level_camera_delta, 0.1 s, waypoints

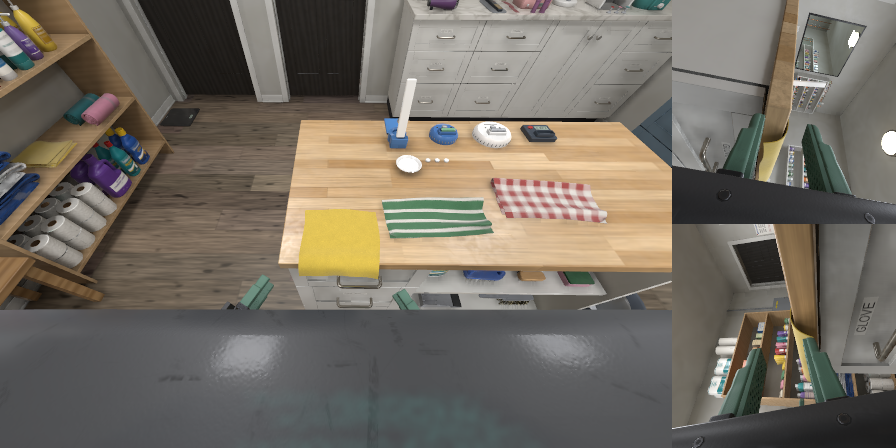R 146 531 161, -52 -18 84, 1 98 21, 36. L -165 537 192, 49 -1 87, 2 -100 -3, 36. Base. Head 0 56. Camera 1378, 0 83 56, 100 0 0

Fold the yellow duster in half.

R483513502502501500500 L538509487521501498500 B500500500 E501500
